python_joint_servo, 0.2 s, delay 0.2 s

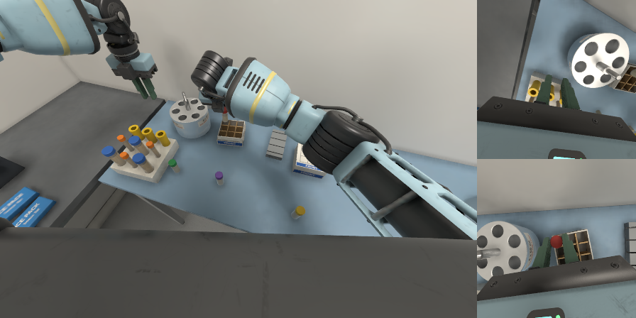R joints 102 -8 -71 59 -141 87 66, 654 66 115, 50 -5 -87, -10 -99 -1, 23. L joints 136 30 -124 57 -63 80 14, 650 315 168, 0 0 -100, -10 -99 0, 20. Torso joints 405. Base. Head 1 57. Camera 185 2 497, 55 1 -84, 3 -100 0
right.servo_j([1.773, -0.132, -1.246, 1.023, -2.468, 1.511, 1.159])
right.gripper.move(0.023)
left.servo_j([2.366, 0.519, -2.159, 1.000, -1.099, 1.389, 0.250])
left.gripper.move(0.020)
torso.move(0.405)
base.move(0.000, 0.000, 0.000)
head.move(0.026, 0.991)

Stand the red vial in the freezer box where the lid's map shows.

right.servo_j([1.768, -0.132, -1.250, 1.021, -2.471, 1.505, 1.158])
right.gripper.move(0.021)
